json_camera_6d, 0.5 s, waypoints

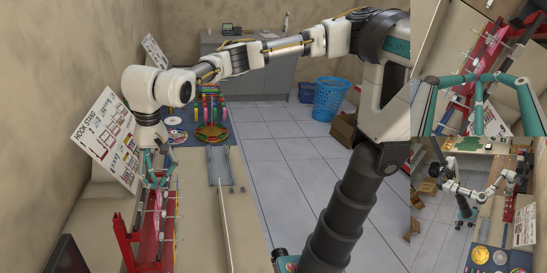R -136 132 671, -2 84 55, -100 1 -6, 5, tips 0 -10 199, 7 5 199, -6 5 199. Base. Camera 760, 0 -83 -55
{"arm": {"position": [-0.136, 0.132, 0.671], "rotation": [0.054, 0.549, -0.834, -0.998, 0.013, -0.056], "gripper": 0.005, "thumb": [0.000, -0.010, 0.199], "index": [0.007, 0.005, 0.199], "middle": [-0.006, 0.005, 0.199]}, "base": [0.000, 0.000, 0.000]}

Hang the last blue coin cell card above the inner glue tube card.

{"arm": {"position": [-0.100, 0.074, 0.735], "rotation": [0.054, 0.549, -0.834, -0.998, 0.014, -0.056], "gripper": 0.031, "thumb": [0.000, -0.022, 0.199], "index": [0.019, 0.011, 0.199], "middle": [-0.019, 0.011, 0.199]}, "base": [0.000, 0.000, 0.000]}
